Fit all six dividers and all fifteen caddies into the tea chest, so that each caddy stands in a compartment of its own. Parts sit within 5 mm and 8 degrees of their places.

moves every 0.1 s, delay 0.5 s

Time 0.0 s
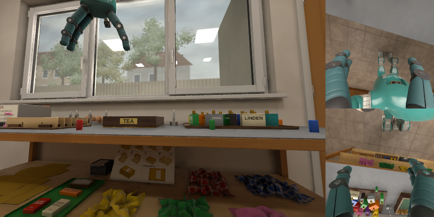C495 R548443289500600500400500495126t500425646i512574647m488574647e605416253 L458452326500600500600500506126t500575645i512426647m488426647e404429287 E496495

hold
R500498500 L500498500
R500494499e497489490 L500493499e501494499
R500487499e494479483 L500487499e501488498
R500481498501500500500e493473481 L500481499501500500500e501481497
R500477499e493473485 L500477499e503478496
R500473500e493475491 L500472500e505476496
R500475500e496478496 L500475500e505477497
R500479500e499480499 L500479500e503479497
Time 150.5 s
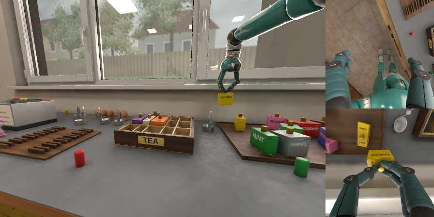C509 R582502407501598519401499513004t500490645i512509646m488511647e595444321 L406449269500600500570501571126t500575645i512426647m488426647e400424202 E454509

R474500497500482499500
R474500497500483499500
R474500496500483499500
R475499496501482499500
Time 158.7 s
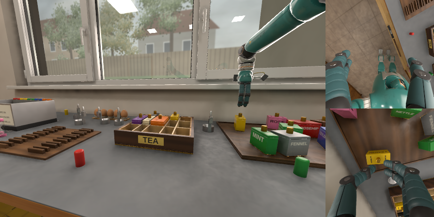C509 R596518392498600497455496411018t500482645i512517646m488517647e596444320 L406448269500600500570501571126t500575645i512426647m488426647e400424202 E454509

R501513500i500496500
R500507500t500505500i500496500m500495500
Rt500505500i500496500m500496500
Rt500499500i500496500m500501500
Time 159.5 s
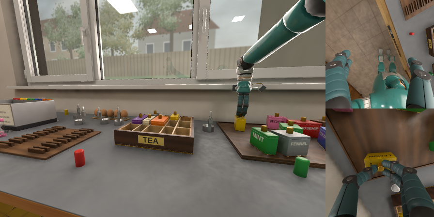C509 R596530393498600497456496410007t500488646i512512646m488512647e595448324 L406448269500600500570501571126t500575645i512426647m488426647e400424202 E454509

Ri500495498
R500498500
R500489500
R500477500
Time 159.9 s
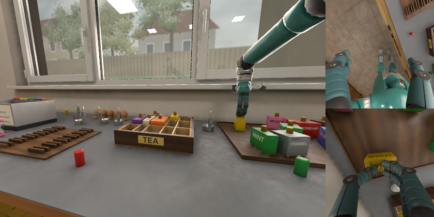C509 R596530393498600497456496411005t500489645i512511646m488511646e595448323 L406448269500600500570501571126t500575645i512426647m488426647e400424202 E454509

R500464500
R499455499
R493453496t500508497i500494498m500493498
R484457493t500509496i500493497m500493497e504488490
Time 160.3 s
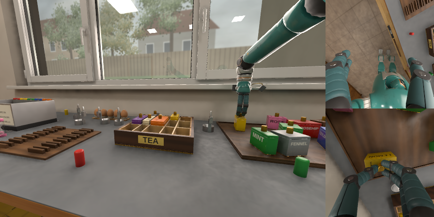C509 R596530393498600497456496410004t500489645i512511646m488510646e595448323 L406448269500600500570501571126t500575645i512426647m488426647e400424202 E454509

R470469488t500510496m500492497
R458483483499498500500
R453494480498497500500
R451498480498497501500
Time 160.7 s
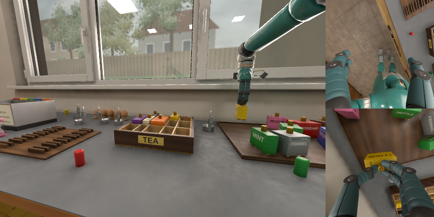C509 R596514393498600497455497411004t500489645i512511646m488510646e595444321 L406448269500600500570501571126t500575645i512426647m488426647e400424202 E454509

R449500480498496501500
R450500480498496501500
R451500480498496501500
R450500479498496501500
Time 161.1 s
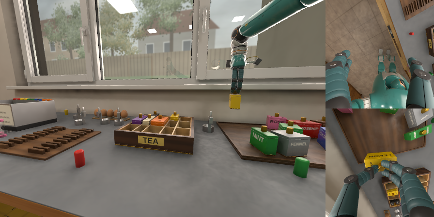C509 R581503387499600496457496410003t500490645i512511646m488510646e597438316 L406449269500600500570501571126t500575645i512426647m488426647e400424202 E454509

R450500479498496501500
R450500480498496501500
R450500481498496501500
R450500481498496501500
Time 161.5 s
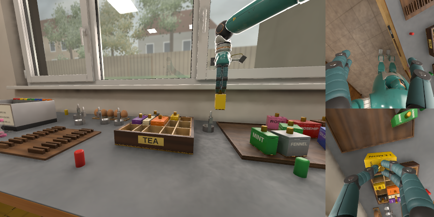C509 R560502379498600494462494408003t500490645i512511646m488510646e596437316 L406449269500600499570501571126t500575645i512426647m488426647e400424202 E454509

R451500481498496501500e480536528
R450500480498496501500e472534528
R452501481498497501500
R458506483498498500500
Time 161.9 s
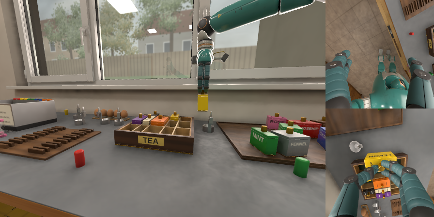C509 R538503370498600491468491406003t500490645i512511646m488510646e594442321 L406449269500600500570501571126t500575645i512426647m488426647e400424202 E454509

R472511489
R486516494500499501500
R496512498
hold
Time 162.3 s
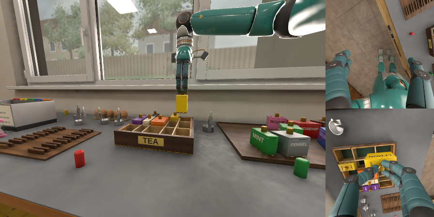C509 R517503362497599489473488404003t500490645i512511646m488510646e585457333 L406449269500600500570501571126t500575645i512426647m488426647e400424202 E454509

R500501500
hold
hold
hold
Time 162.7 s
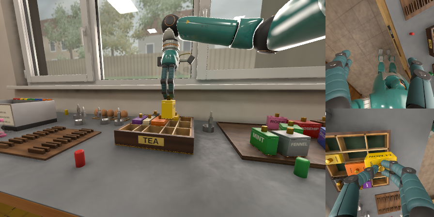C509 R506508358497599488475487404003t500490645i512511646m488510646e577465339 L406449269500600500570501571126t500575645i512426647m488426647e400424202 E454509

hold
R500506501499501500500
R500512502499502501500
R500515502498502501500
R500514501
R499513500
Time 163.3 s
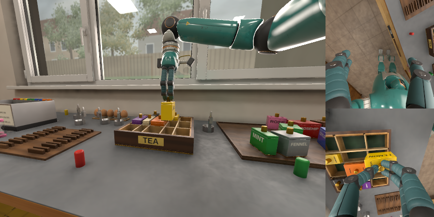C509 R506508358496599488475487404003t500490645i512511646m488510646e577465339 L406449269500600500570501571126t500575645i512426647m488426647e400424202 E454509

R499512500
R500512500
R500511500
R500507501501500500500
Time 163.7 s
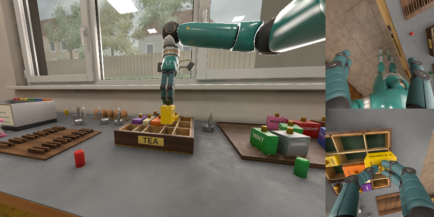C509 R506512358495599486473485405003t500490645i512511646m488510646e577466338 L406449269500600500570501571126t500575645i512426647m488426647e400424202 E454509

R501504501502500500500
R500505499504500499500
R499508496506500499500
R499514495505500499500
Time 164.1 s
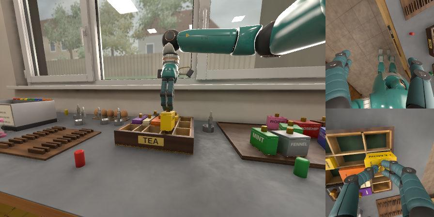C509 R506518358495599486473485405003t500490645i512511646m488510646e578468338 L406449269500600500570501571126t500575645i512426647m488426647e400424202 E454509

R499518496504500499500
R499518498
R500516500
R500509500t500505497i500496499m500496498
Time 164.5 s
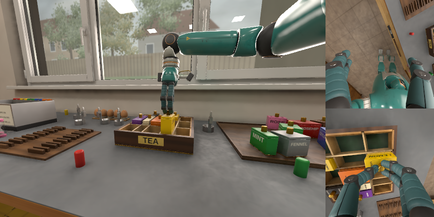C509 R506521358496599489473488405003t500490645i512511646m488510646e578468338 L406449269500600500570501571126t500575645i512426647m488426647e400424202 E454509

Rt500498499i500502500m500502499
Rt500493500i500506500m500506500
Rt500492501i500506501m500507501
Rt500493501i500506501m500506501
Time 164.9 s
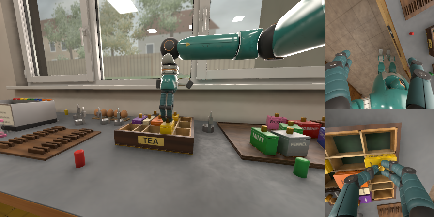C509 R506528357497600495473494404003t500490645i512511646m488510646e579470338 L406449269500600500570501571126t500575645i512426647m488426647e400424202 E454509

Rt500497500i500503500m500503500
Ri500501500m500501500
hold
hold
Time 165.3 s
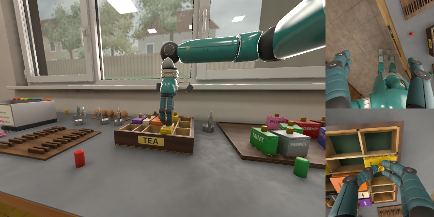C509 R506530357497600495473494404008t500487645i512513646m488512646e579471338 L406449269500600500570501571126t500575645i512426647m488426647e400424202 E454509

R500491500
R501480500
R507471501m500499500
R514465502
R524465502
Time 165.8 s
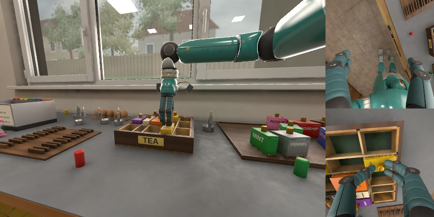C509 R506530357497600495473494404019t500482645i512518647m488518647e579471338 L406449269500600500570501571126t500575645i512426647m488426647e400424202 E454509

R530468503
R530474503
R524480503
R514489502
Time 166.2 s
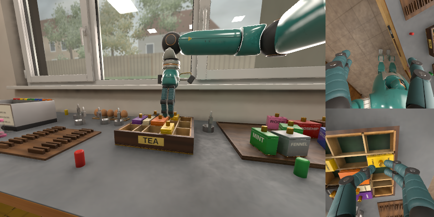C509 R508521357497600495473494404019t500482645i512518647m488517647e580467337 L406449269500600500570501571126t500575645i512426647m488426647e400424202 E454509

hold
hold
R500500500
hold
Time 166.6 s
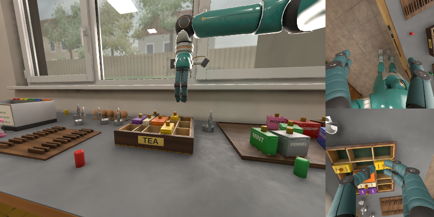C509 R520508358497600495473494404019t500482645i512518647m488517647e588455331 L406449269500600500570500571126t500575645i512426647m488426647e400425202 E454509

R501500502500501500500
R503500506500503500500
R506500512499506500500
R511500518499508500500
R516501524499511500500
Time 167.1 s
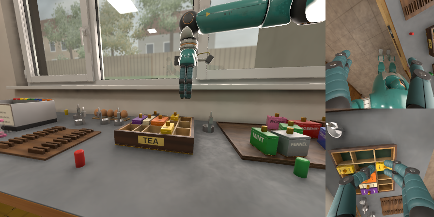C509 R522507359497600495473494404019t500482645i512518647m488517647e590451328 L406449269500600500570501571126t500575645i512426647m488426647e400424202 E454509

R521500529499514500500
R527501533499516500500
R533501535499518499500
R540501536499520499500
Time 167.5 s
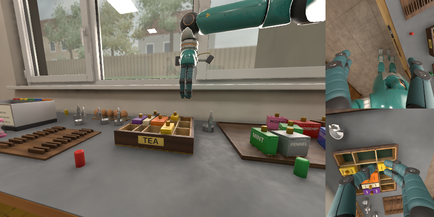C509 R523506361497600494468494405019t500482645i512518647m488517647e590451328 L406449269500600500570501571126t500575645i512426647m488426647e400424202 E454509

R546501535499521500500
R550500532500521500500
R555500530501521499500e506498497
R557500526501521498500e505501497
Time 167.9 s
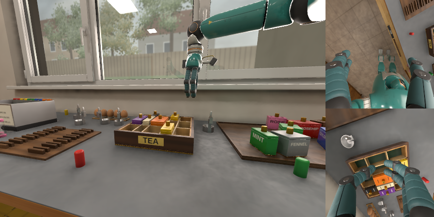C509 R534507375495600493448492415019t500482645i512518647m488517647e591450327 L406449269500600500570500571126t500575645i512426647m488426647e400424202 E454509

R565500524501524498500e506502497
R572501521501525498500e507502496
R567501514501522498500
R553500507501517498500
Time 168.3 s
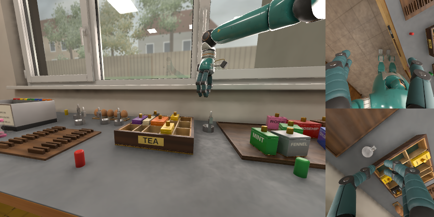C509 R551507388494600493427491432019t500482645i512518647m488517647e592450326 L406449269500600500570500571126t500575645i512426647m488426647e400424202 E454509

R542500503501513498500
R533500502501510498500
R525500500501508498500
R516500500501505499500
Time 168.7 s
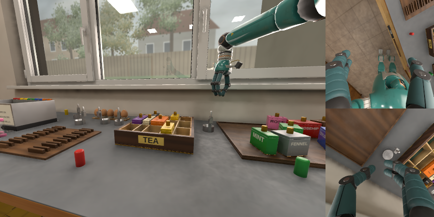C509 R575506397494600496410493457019t500482645i512517647m488517647e593450325 L406448269500600500570500571126t500575645i512426647m488426647e400424202 E454509

R508500500
hold
hold
hold
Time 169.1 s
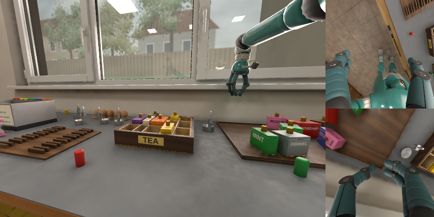C509 R594506399496600498403495476018t500482645i512517647m488517647e595450325 L406449269500600500570500571126t500575645i512426647m488426647e400424202 E454509

hold
B499499500
B493496497
B483489493
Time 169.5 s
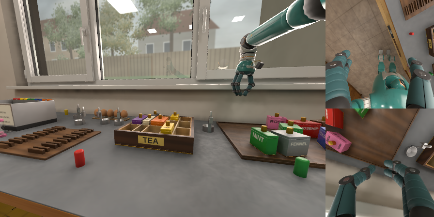C509 R599506399496600499402496481018t500482645i512517647m488517647e595450324 L406449269500600500570501571126t500575645i512426647m488426647e400424202 E454509

B472482488
B462475484
B455471481
B451468479
B450468478
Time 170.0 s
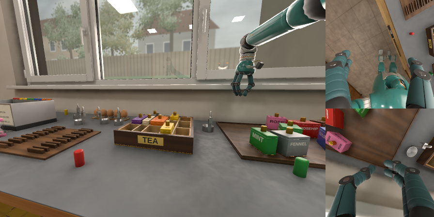C509 R599506399497600499402497481018t500482645i512517647m488517647e596450324 L406449269500600500570500571126t500575645i512426647m488426647e401424202 E454509

B451469479
B456472482
B463476485
B473483488
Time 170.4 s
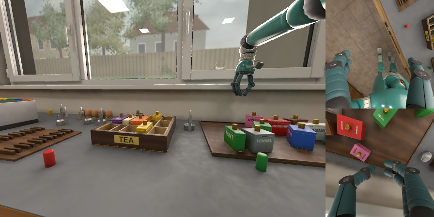C509 R599506399497600499402497481018t500482645i512517647m488517647e595450324 L406449269500600499570500571126t500575645i512426647m488426647e400424202 E454509

B484490493
hold
hold
hold
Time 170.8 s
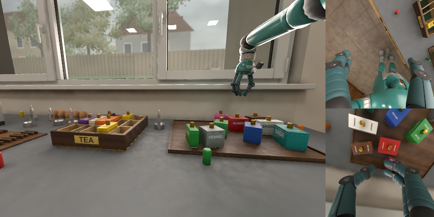C509 R599506399496600500402496480018t500482645i512517647m488517647e595450324 L406448269499600500570501571126t500575645i512426647m488426647e400424202 E454509

hold
hold
hold
hold
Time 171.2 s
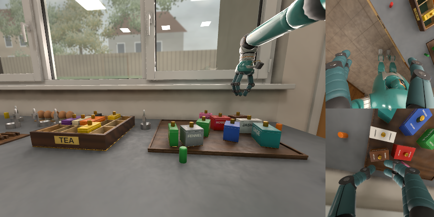C509 R599506399496600500402496480018t500482645i512517647m488517647e594450324 L406448269499600500570501571126t500575645i512426647m488426647e400424203 E454509

hold
hold
hold
R501507499
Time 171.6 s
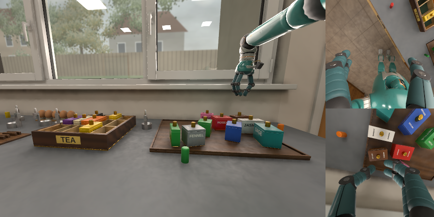C509 R599506399496600499402496480018t500482645i512517647m488517647e595450324 L406448269500600500570501571126t500575645i512426647m488426647e400424202 E454509

R501514498
R501520498500501500500
R501523499
R501521500
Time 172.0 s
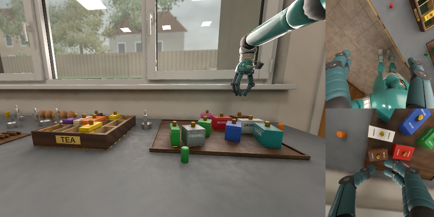C509 R599506399496600499402496481018t500482645i512517647m488517647e595450324 L406449269500600500570501571126t500575645i512426647m488426647e400424202 E454509

R500516501
R500509500
hold
R500501500
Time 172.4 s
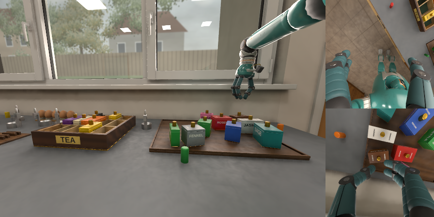C509 R599511398496600499402496481019t500482645i512517647m488517647e596450324 L406449269500600500570501571126t500575645i512426647m488426647e400424202 E454509

hold
hold
hold
hold
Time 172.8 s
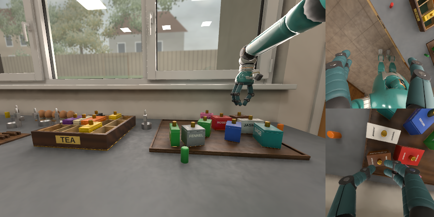C509 R599519398496600499402496481019t500482645i512517647m488517647e596451324 L406449269500600500570501571126t500575645i512426647m488426647e400424202 E454509

R501508501500498500500
R501517503500496500500
R501521504500496500500
R500519504500497500500t500503500i500496500m500496500
R500516502500498500500t500504500i500495500m500495500
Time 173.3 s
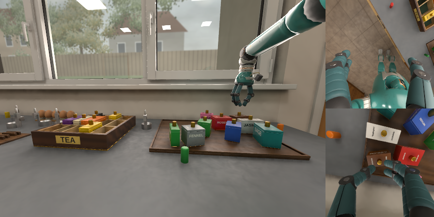C509 R599519398496600499402496481018t500482645i512517647m488517647e596451324 L406449269500600500570501571126t500575645i512426647m488426647e400424202 E454509

R500513500i500495500m500495500
R501507499t500504500i500495500m500495500
Rt500504501i500495500m500499500
Rt500504501i500495500
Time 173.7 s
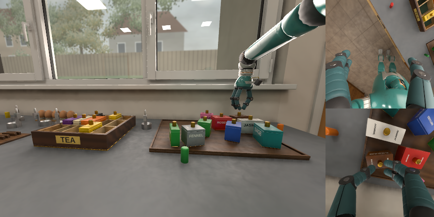C509 R600525399496600499403496477019t500482645i512517647m488517647e594453326 L406449269500600500570501571126t500575645i512426647m488426647e400424202 E454509

Rt500500499i500499500m500498500
Rt500504498i500497498m500494498
Rt500507496i500495497m500492497
hold
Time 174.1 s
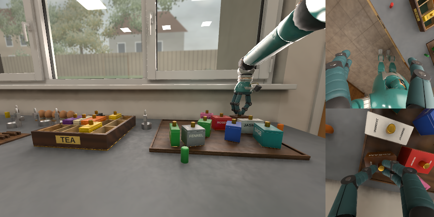C509 R600530399496600499403496475009t500486645i512512647m488512647e593454327 L406449269500600500570501571126t500575645i512426647m488426647e400424202 E454509

Rt500508497
R500498500i500496499m500493498
R500489500
R500477500m500493497
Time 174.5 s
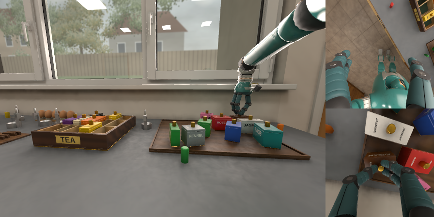C509 R600530399496600499403496475006t500487645i512510646m488510647e593454327 L406449269500600500570501571126t500575645i512426647m488426647e400424202 E454509

R500464500i500494498
R499455500t500508497m500492497
R492453498t500510496i500493497m500492497
R483457495i500493497
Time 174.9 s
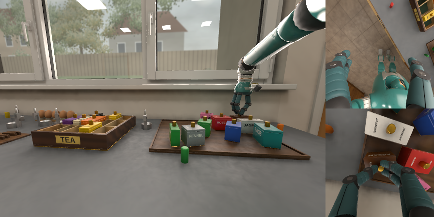C509 R600530399496600499403496475004t500488645i512509646m488510647e593454327 L406449269500600500570501571126t500575645i512426647m488426647e400424202 E454509

R468470493500498499500m500491497
R456484491500496499500
R448494489500493500500
R447498489500490500500
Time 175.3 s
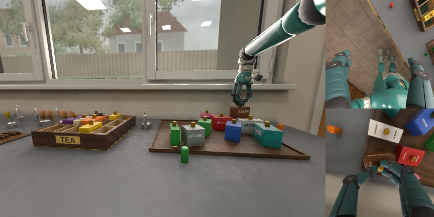C509 R599516399496600499403496476004t500488645i512509646m488509646e594452325 L406448269500600500570501571126t500575645i512426647m488426647e400424202 E454509

R446500489500488499500
R447500489500487499500
R446500488500487499500
R447500489500487499500
